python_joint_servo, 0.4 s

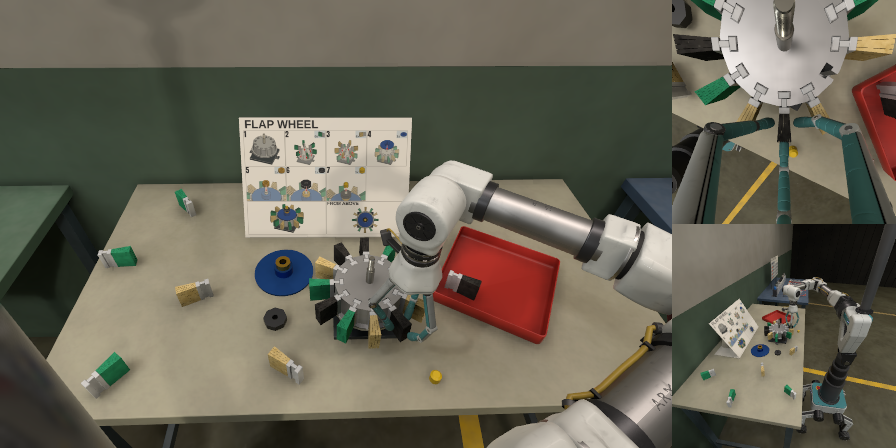R joints 111 67 -101 121 -83 90 -35, 404 -241 88, 0 0 -100, -2 -100 0, 33, tips 0 -23 200, 20 11 199, -20 11 200. Torso joints 296. Base. Camera -2 -86 752, 72 -4 -69, -5 -100 1
arm.servo_j([1.932, 1.166, -1.765, 2.115, -1.446, 1.570, -0.615])
arm.gripper.move(0.033)
arm.move_thumb(0.000, -0.023, 0.200)
arm.move_index(0.020, 0.011, 0.199)
arm.move_middle(-0.020, 0.011, 0.200)
torso.move(0.296)
base.move(0.000, 0.000, 0.000)

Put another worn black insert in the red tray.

arm.gripper.move(0.018)
arm.move_thumb(0.000, -0.015, 0.200)
arm.move_index(0.014, 0.009, 0.199)
arm.move_middle(-0.013, 0.008, 0.200)
